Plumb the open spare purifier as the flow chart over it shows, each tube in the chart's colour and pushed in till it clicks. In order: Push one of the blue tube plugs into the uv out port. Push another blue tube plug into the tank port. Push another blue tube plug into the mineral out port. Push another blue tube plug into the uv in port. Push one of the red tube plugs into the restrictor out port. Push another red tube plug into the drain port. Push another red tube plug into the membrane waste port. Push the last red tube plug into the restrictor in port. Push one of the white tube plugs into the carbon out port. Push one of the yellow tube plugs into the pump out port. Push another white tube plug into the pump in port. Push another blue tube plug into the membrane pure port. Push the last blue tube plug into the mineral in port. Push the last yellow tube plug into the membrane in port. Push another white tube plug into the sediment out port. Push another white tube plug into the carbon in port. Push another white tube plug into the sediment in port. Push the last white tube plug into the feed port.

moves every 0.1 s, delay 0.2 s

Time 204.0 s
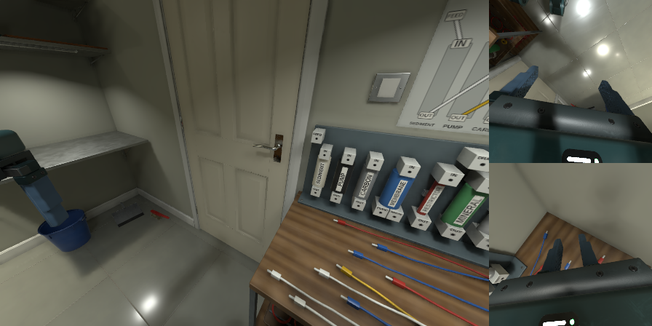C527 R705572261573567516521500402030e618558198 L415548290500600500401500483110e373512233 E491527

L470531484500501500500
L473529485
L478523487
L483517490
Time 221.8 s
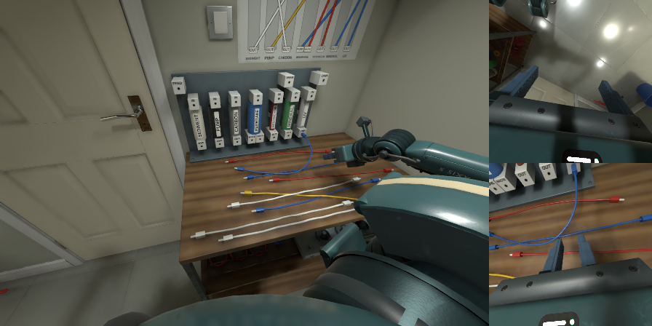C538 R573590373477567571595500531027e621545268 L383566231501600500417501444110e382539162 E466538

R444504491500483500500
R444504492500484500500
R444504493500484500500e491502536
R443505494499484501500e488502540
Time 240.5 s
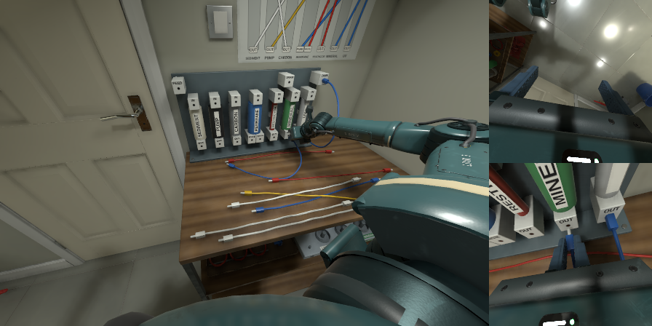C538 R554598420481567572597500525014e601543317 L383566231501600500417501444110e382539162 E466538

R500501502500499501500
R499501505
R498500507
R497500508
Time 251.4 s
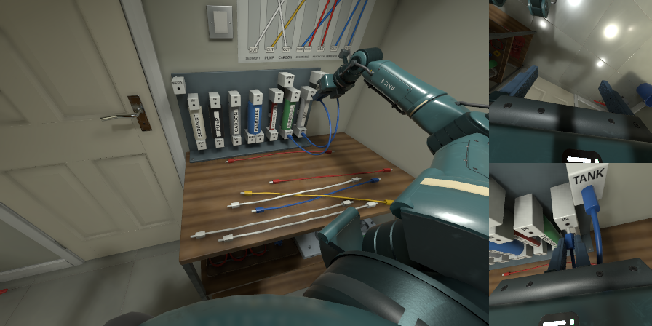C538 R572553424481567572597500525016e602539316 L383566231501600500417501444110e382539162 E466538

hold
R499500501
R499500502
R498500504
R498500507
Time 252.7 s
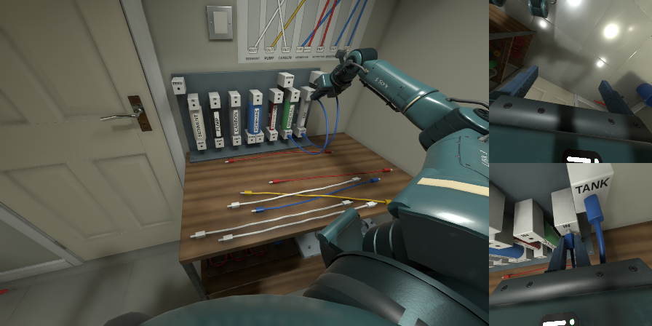C538 R571553428481567572597500526016e600538319 L383566231501600500417501444110e382539162 E466538

R496500513
R496500514
R496500514
R496500515503500500500
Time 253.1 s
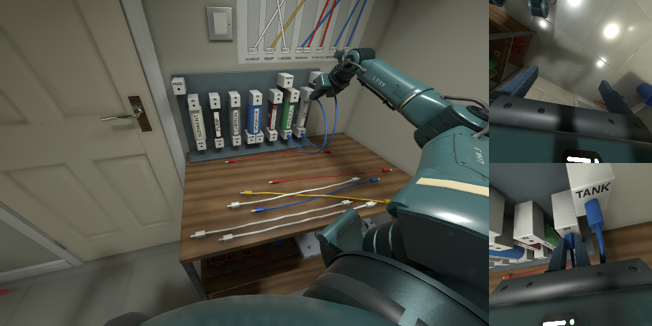C538 R571553430481568571597500526016e598537321 L383566231500600501417501444110e382539162 E466538

R496500515502500500500
R496500515
hold
R496499514503501500500
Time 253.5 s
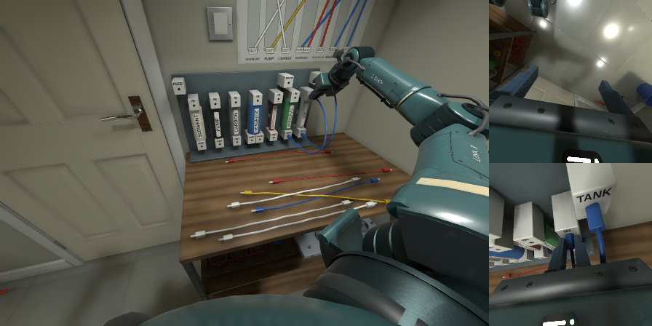C538 R571553430481569569597500526016e596537323 L383566231501600501417501444110e382539163 E466538

R495499514502501500500
hold
R496499513
R498500506505500501500
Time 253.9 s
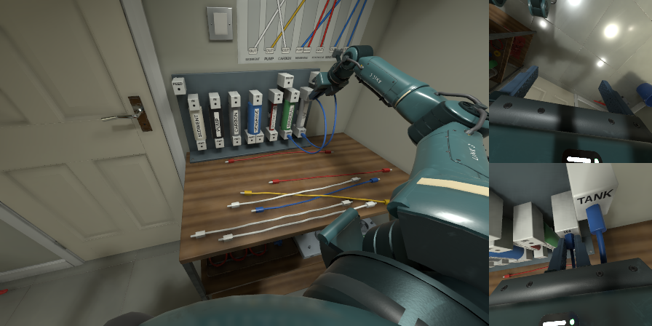C538 R571553431482571568597500526016e596536324 L383566231501600501417501444110e382539163 E466538

R500500498506500501500
R500500497
R499500497
hold
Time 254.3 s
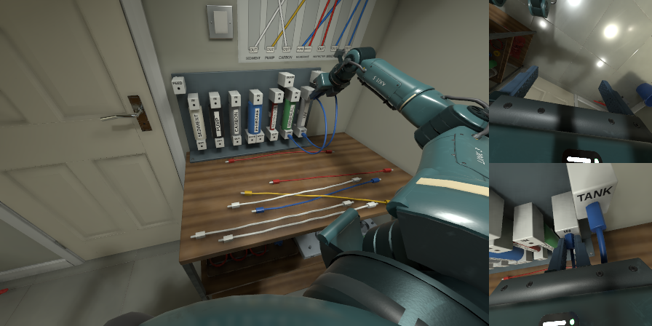C538 R571553429481567572597500525015e599538319 L383566231501600500417501444110e382539161 E466538

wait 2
R500499498500499500515
hold
R503494491
R505491483
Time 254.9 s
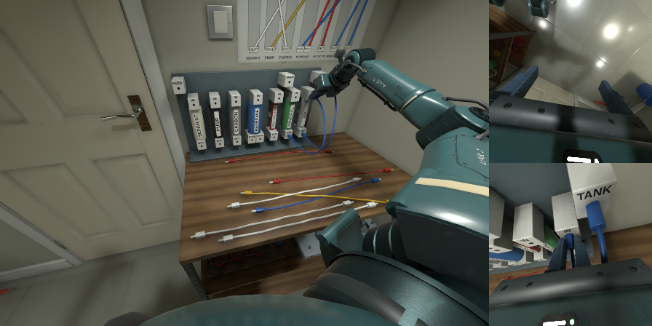C538 R571553429481566572597500526023e599538319 L383566231501600500417501444110e382539162 E466538

R508489472
R509490463
R511492455
R511494451e521519468 Le500500499
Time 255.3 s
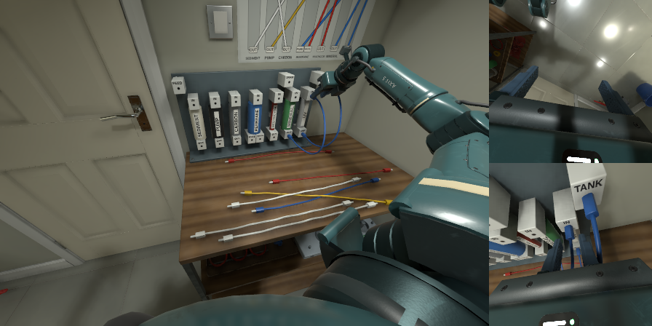C538 R573549420481566572597500526030e606541312 L383566231501600500417501444110e382539162 E466538

R507499449
R499505451499497500500
R485514459499491500500
R470522469499485500500
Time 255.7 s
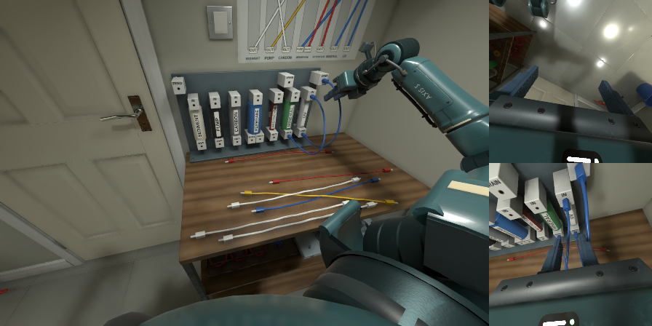C538 R577547402481566573597500526030e612547301 L383566231501600500417501444110e382539162 E466538

R461527482499482500500
R457528491499481500500e500504499
R455529497500481500500
R454528500500481500500
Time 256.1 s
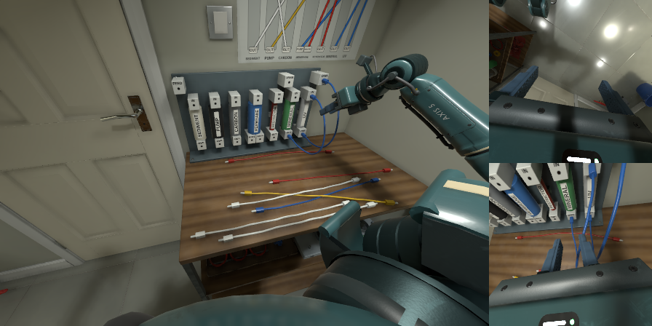C538 R566555388468567567590500543030e616552292 L383566231501600500417501444110e382539162 E466538

R454529503499482500500
R455528506500482500500
R455527507500482500500
R455527507500482500500
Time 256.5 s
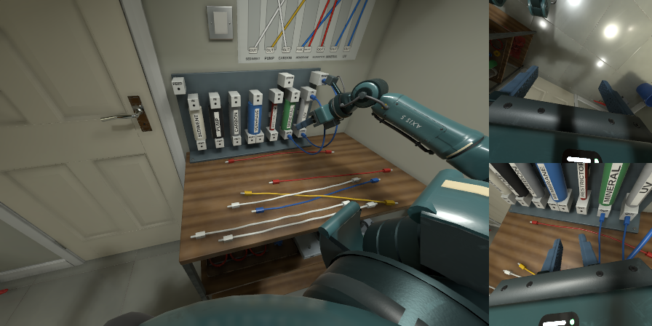C538 R544569388449567554573500569030e613549300 L383566231501600500417501444110e382539161 E466538

R454527507500481500500
R456528507500482501500
R456528507500482501500
R456528508500482500500
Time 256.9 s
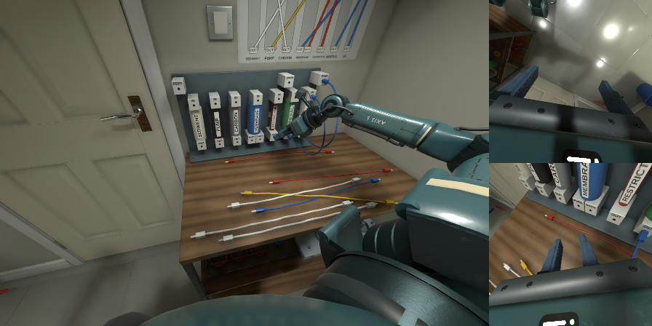C538 R525581391436567538551500586030e605542313 L383566231501600500417501444110e382539161 E466538

R456528507500482500500
R458528506501483500500
R463526505501485500500
R470523505500488500500
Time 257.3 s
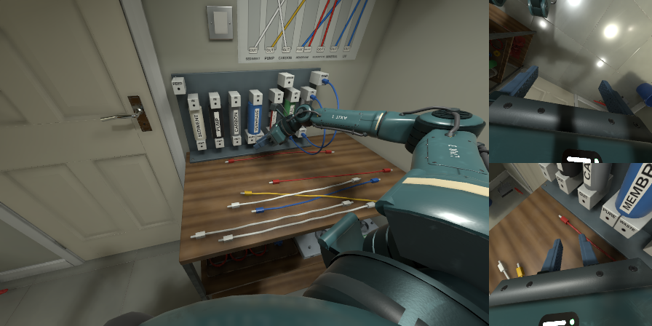C538 R509592393429567522530501595030e594540324 L383566231501600500417501444110e382539161 E466538

R478519503500492500500e474506516
R485514502500496500500e483503509
R493507501
hold
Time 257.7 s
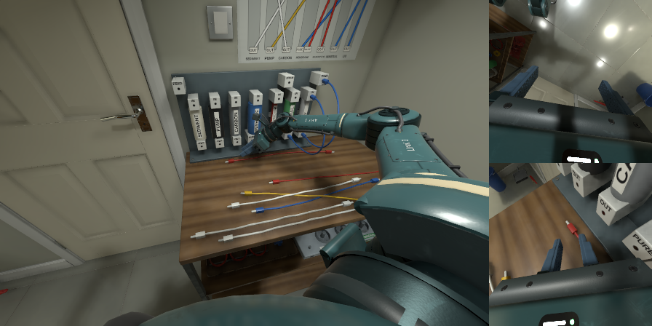C538 R494603395427567508511501599030e578543335 L383566231501600500417501444110e382539161 E466538

R500500500
hold
R498501500
R491505502501500500500
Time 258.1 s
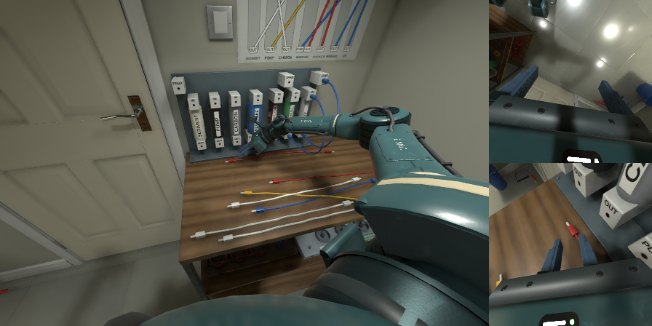C538 R493604396426567508511501599030e577543335 L383566231501600500417501444110e382539162 E466538

R482511504
R478517505
R479521504500501500500
R485519503
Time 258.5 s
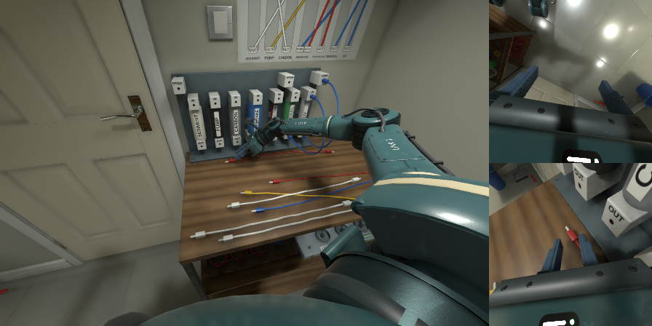C538 R488607397426567508511500599030e574544337 L383566231501600500417501444110e382539162 E466538

R492514502
R497507501
R499503500
hold
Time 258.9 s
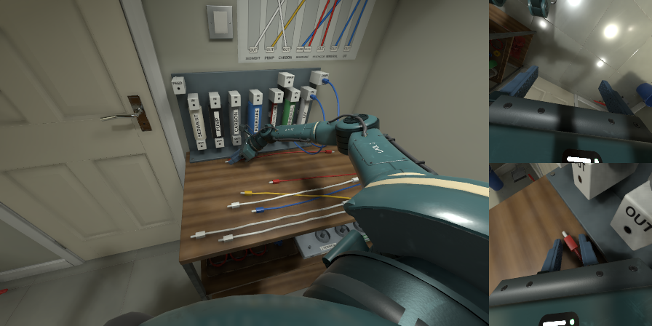C538 R483615398427567509512500599030e567549339 L383566231501600500417501444110e382539162 E466538

R500500500500500500470
hold
hold
hold
hold
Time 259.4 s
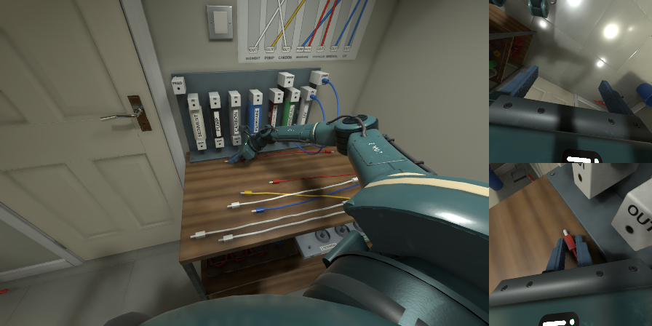C538 R482615398426567509512500599016e567549339 L383566231501600500417501444110e382539162 E466538

hold
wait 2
R504491500
R509483500500501500500
R516478501500506500500
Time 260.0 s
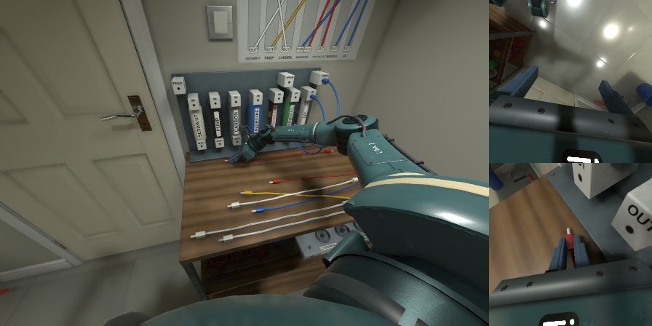C538 R483615398427567509512500599014e567548339 L383566231501600500417501444110e382539162 E466538

R521480501500511500500
R525483501500515500500
R527487501500517500500
R528489502500518500500
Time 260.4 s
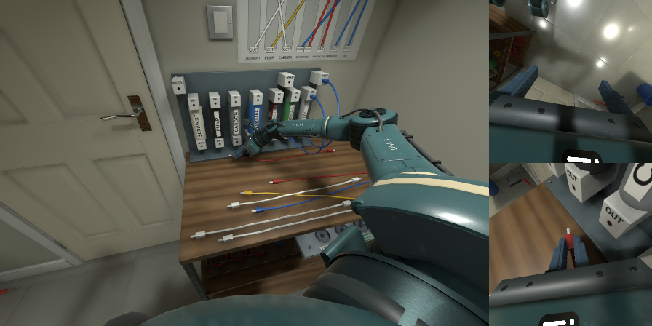C538 R489607398428567515520500598014e575544336 L383566231501600500417501444110e382539162 E466538

R529491502500518500500
R529493502500518500500e522492485
R529494502500518500500e521497485
R529495502499518500500e520501485
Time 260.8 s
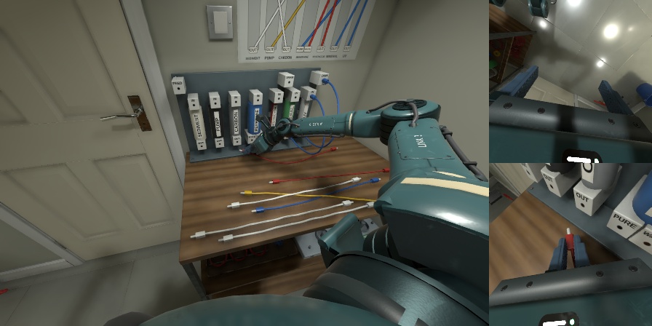C538 R502602399435567536548499588014e588537329 L383566231501600500417501444110e382539162 E466538

R529495502499518500500e520505484
R529496503500518500500
R530496503500519500500
R530495503500519500500
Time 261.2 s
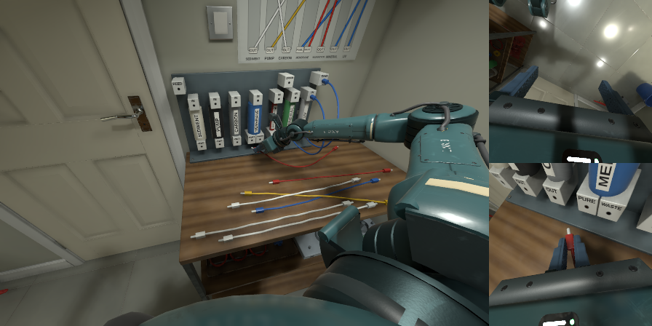C538 R514599399446567551569500573014e597539322 L383566231501600500417501444110e382539162 E466538

R530496504500518500500
R530496505500518500500
R530497506500519500500
R527498508501518500500
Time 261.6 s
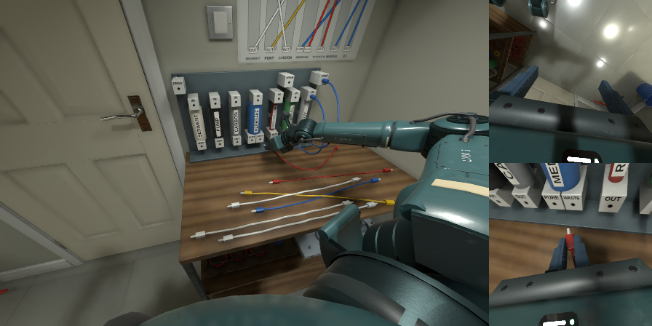C538 R527597401462567564586500552014e602541316 L383566231501600500417501444110e382539162 E466538

R523500512501517500500
R511503520500512500500
R499504526499507500500
R493503524
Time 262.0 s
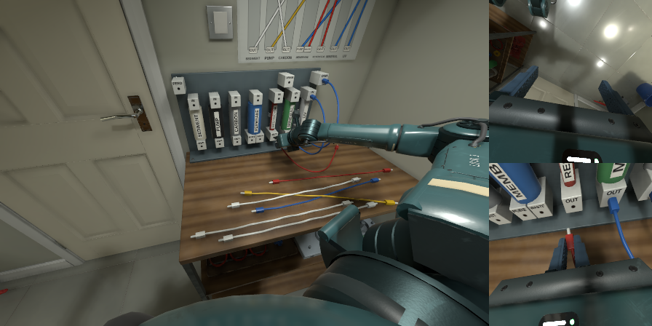C538 R537597404477566571595500531014e603542316 L383566231501600500417501444110e382539162 E466538

R494501518
R498500509
hold
hold
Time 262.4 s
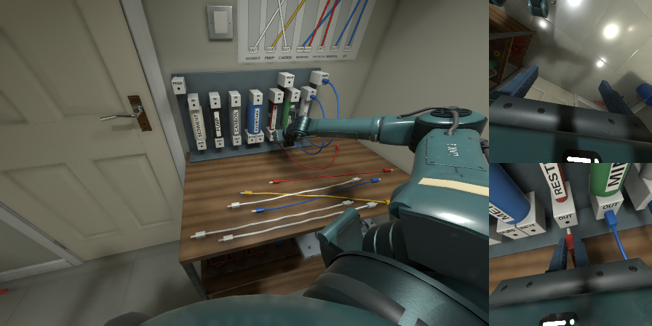C538 R536598415482567572597500525014e595539323 L383566231501600500417501444110e382539162 E466538

hold
hold
hold
hold
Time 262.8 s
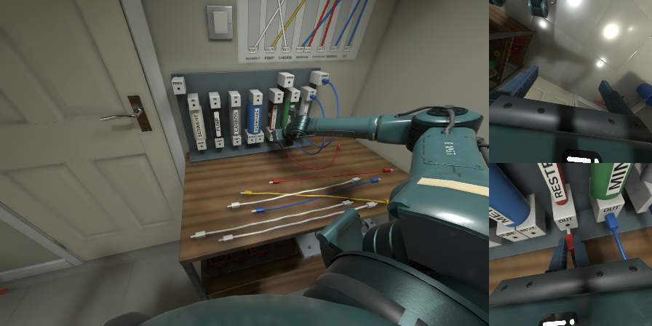C538 R536598415482567572597500525014e595539323 L383566231501600500417501444110e382539162 E466538

hold
hold
R500500501501500501500
R500500502
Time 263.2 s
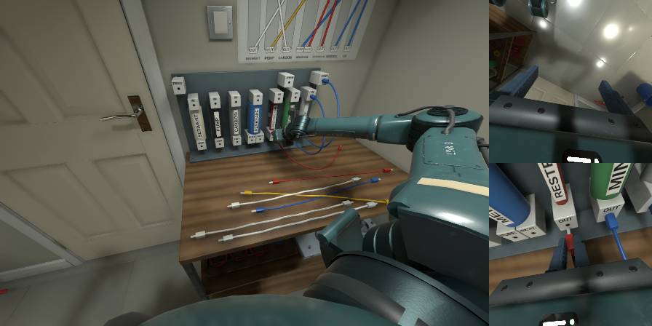C538 R536598415482567572597500525014e595539323 L383566231501600500417501444110e382539162 E466538

R499500505
R498500507
R497500508
R497500508501500500500
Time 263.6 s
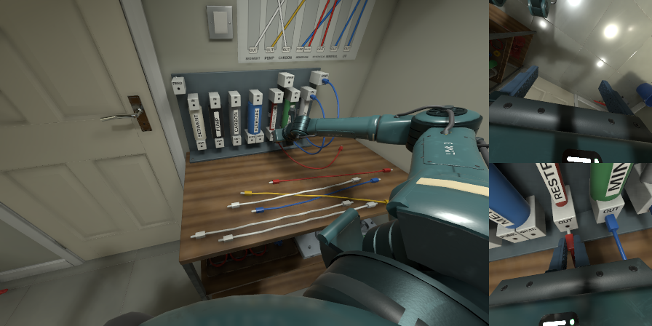C538 R535598416481566573597500525014e594539324 L383566231501600500417501444110e382539162 E466538

R498500506
hold
hold
hold
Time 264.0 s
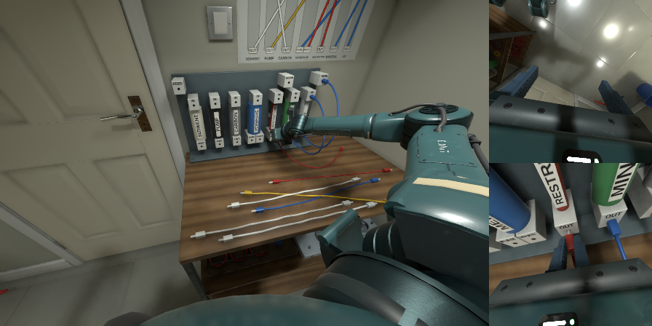C538 R535598418482566573597500525014e593538326 L383566231501600500417501444110e382539162 E466538

R498500509
R497500512
R497500512
R496500513502500501500
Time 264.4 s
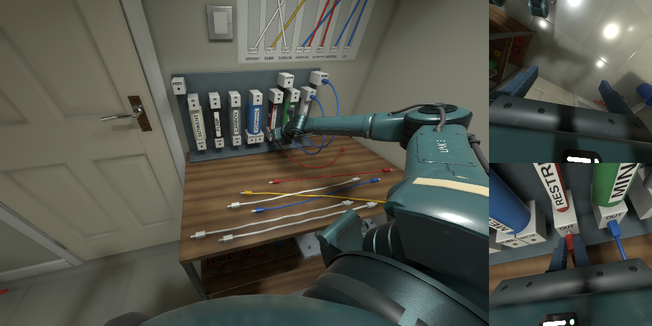C538 R535598419482566573597500525014e592538326 L383566231501600500417501444110e382539162 E466538

R497500514
R497500515
R497499515502500500500
R496499515501500500500
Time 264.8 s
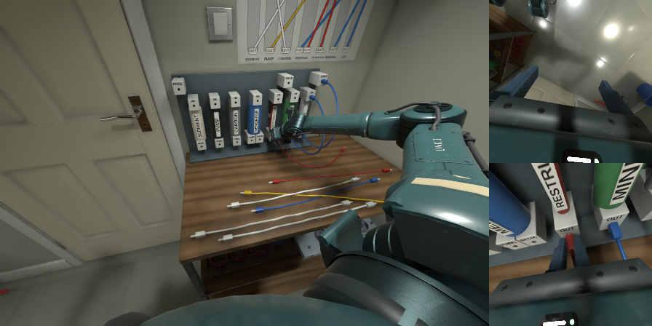C538 R534598420481567572597500525014e591538327 L383566231500600501417501444110e382539162 E466538

R496499514
R496499513501500500500
R496499514
hold
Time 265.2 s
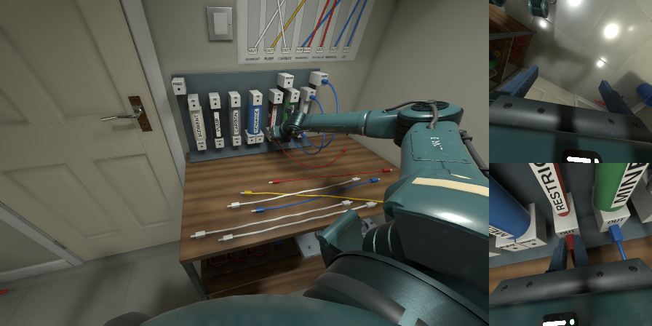C538 R534598421482568571597500524014e590538328 L383566231500600501417501444110e382539162 E466538

R496499514502500501500
R497499513
R499499506504500501500
R500500498506500501500
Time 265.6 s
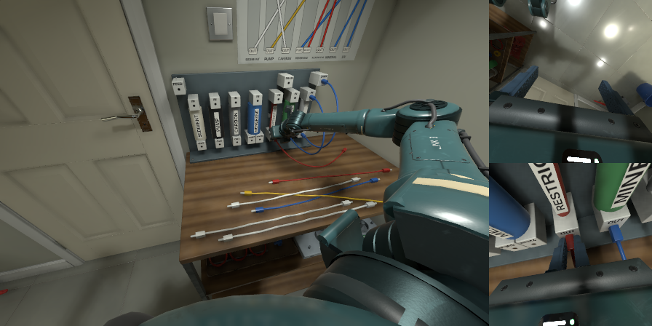C538 R534598421483569570597500524014e589537329 L383566231500600501417501444110e382539162 E466538

R500500497
hold
hold
hold
